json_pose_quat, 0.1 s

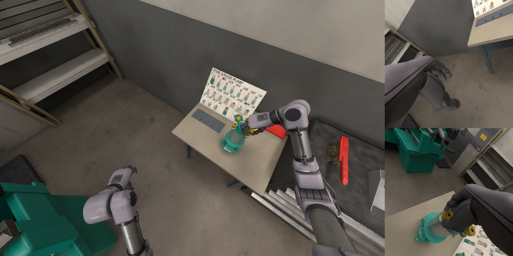R 480 -343 1054, 0 0 -100, 27 96 0, 20, tips 15 29 125, 22 64 126, 5 66 125, -11 40 66, -27 38 59. L 347 262 984, -1 6 -100, -100 2 1, 60, tips 15 -10 125, 24 -84 126, 5 -84 125, -14 -85 122, -36 -84 109. Base. Camera 225 -9 1643, 48 -7 -87, -14 -99 0
{"right": {"position": [0.480, -0.343, 1.054], "rotation": [0.001, 0.139, 0.990, -0.001], "gripper": 0.020, "thumb": [0.015, 0.029, 0.125], "index": [0.022, 0.064, 0.126], "middle": [0.005, 0.066, 0.125], "ring": [-0.011, 0.040, 0.066], "little": [-0.027, 0.038, 0.059]}, "left": {"position": [0.347, 0.262, 0.984], "rotation": [0.015, -0.700, 0.714, 0.024], "gripper": 0.060, "thumb": [0.015, -0.010, 0.125], "index": [0.024, -0.084, 0.126], "middle": [0.005, -0.084, 0.125], "ring": [-0.014, -0.085, 0.122], "little": [-0.036, -0.084, 0.109]}, "base": [0.000, 0.000, 0.000]}

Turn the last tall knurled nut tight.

{"right": {"position": [0.481, -0.342, 1.053], "rotation": [0.001, 0.362, 0.932, -0.001], "gripper": 0.001, "thumb": [0.018, 0.060, 0.111], "index": [0.021, 0.050, 0.120], "middle": [0.005, 0.051, 0.119], "ring": [-0.011, 0.040, 0.063], "little": [-0.027, 0.038, 0.056]}, "left": {"position": [0.346, 0.262, 0.984], "thumb": [0.015, -0.009, 0.125]}}
